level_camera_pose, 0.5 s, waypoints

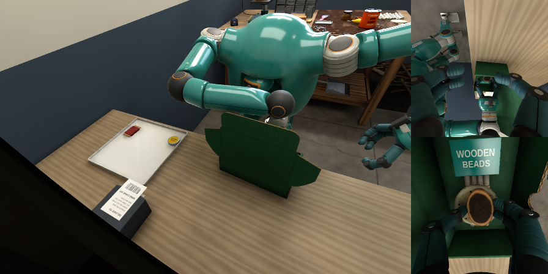R 166 531 433, -1 100 1, 52 0 85, 44, tips 0 -30 145, 12 30 146, -12 32 146. L 397 434 367, -44 86 24, -47 0 -88, 49, tips 0 34 130, 12 -32 130, -12 -32 130. Base. Camera 576, -6 67 74, 100 8 0
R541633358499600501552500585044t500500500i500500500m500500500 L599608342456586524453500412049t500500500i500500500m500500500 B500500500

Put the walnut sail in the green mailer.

R541633358499600501552500585056t500491500i500508500m500508500
